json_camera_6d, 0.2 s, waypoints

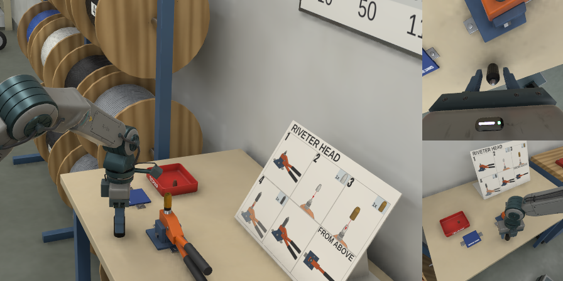R -225 202 1550, -6 91 40, 9 40 -91, 48. Camera 1703, 6 -91 -40
{"arm": {"position": [-0.225, 0.202, 1.550], "rotation": [0.994, 0.019, 0.107, 0.091, 0.403, -0.911], "gripper": 0.048}}

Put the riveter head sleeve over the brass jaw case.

{"arm": {"position": [-0.225, 0.211, 1.554], "rotation": [0.994, 0.018, 0.106, 0.090, 0.403, -0.911], "gripper": 0.048}}
